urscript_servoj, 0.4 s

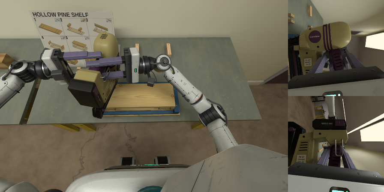R joints 56 8 -48 83 -55 50 -136, 448 191 346, -19 98 11, 29 -5 96, 44. L joints 98 72 -103 97 1 57 6, 484 167 332, 14 -99 -6, 20 -3 98, 77. Torso joints 342. Base. Camera 174 19 738, 41 -2 -91, -2 -100 1
servoj([0.9787, 0.1449, -0.8421, 1.4511, -0.9684, 0.8798, -2.3817]) # right
rq_move(167) # right
servoj([1.7092, 1.2505, -1.7967, 1.6920, 0.0258, 0.9873, 0.1125]) # left
rq_move(101) # left
set_torso([0.342])
set_base([0.000, 0.000, 0.0000])

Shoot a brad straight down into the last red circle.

servoj([0.9907, 0.0305, -0.9092, 1.4540, -1.0115, 0.8144, -2.3701]) # right
rq_move(186) # right
servoj([1.7142, 1.4738, -1.7866, 1.7911, -0.0369, 1.0521, 0.1391]) # left
set_torso([0.343])
set_base([0.000, 0.000, -0.0001])
